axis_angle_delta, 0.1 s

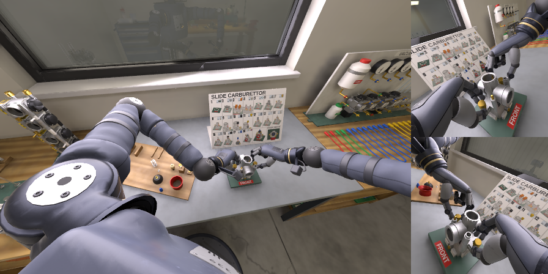R 517 27 89, -18 31 -93, 29 92 25, 20, tips 16 30 124, 25 64 125, 6 64 125, -10 43 56, -22 42 51. L 452 103 86, 27 -31 -91, -96 -14 -24, 18, tips 15 -31 124, 24 -63 125, 6 -64 125, -10 -43 56, -22 -42 51. Base. Head 32 48. Camera 116 43 632, 56 36 -74, 54 -84 0

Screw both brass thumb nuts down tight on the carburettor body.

right position: 0.0 -0.1 -0.1; rotation: -0.01 0.02 1.00 22.5; gripper: 1.9; thumb: 0.0 0.1 0.0; index: 0.0 0.0 0.0; middle: 0.0 0.0 0.0; ring: 0.0 0.0 0.0; little: 0.0 0.0 0.0
left position: 0.0 -0.2 0.0; rotation: 0.03 -0.01 1.00 22.5; gripper: 1.7; thumb: 0.0 -0.1 0.0; index: 0.0 0.0 0.0; middle: 0.0 -0.1 0.0; ring: 0.0 0.0 0.0; little: 0.0 0.0 0.0
base: 0.0 0.0 0.0
